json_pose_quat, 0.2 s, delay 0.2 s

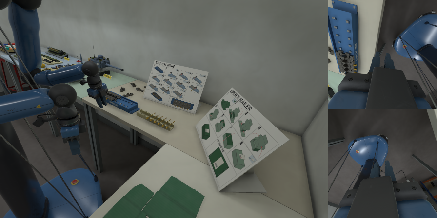R 183 -219 88, 0 0 -100, 0 -100 0, 18. L 325 125 80, 18 12 -98, -83 -51 -22, 17. Base. Camera 248 -754 547, 42 76 -49, 90 -44 9
{"right": {"position": [0.183, -0.219, 0.088], "rotation": [0.001, 1.000, -0.001, 0.000], "gripper": 0.018}, "left": {"position": [0.325, 0.125, 0.080], "rotation": [0.095, -0.869, 0.484, -0.052], "gripper": 0.017}, "base": [0.000, 0.000, 0.000]}

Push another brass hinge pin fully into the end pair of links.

{"left": {"position": [0.406, 0.071, 0.077], "rotation": [0.166, -0.681, 0.712, -0.039]}}
